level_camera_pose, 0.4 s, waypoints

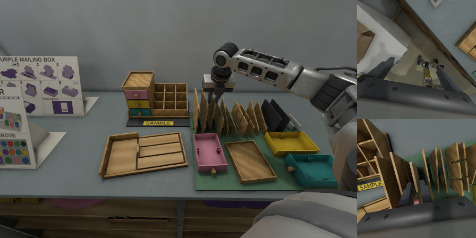R 148 352 526, 0 97 26, 100 0 -1, 20. L -473 190 62, 0 100 0, 87 0 49, 110. Base. Head -30 41. Camera 1348, 0 66 75, 100 0 0
R537588381500597526600500499020 L382547265500600500587500549110 B500500500 E500500

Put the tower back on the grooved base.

R537589382500597526600500499000 L382548265
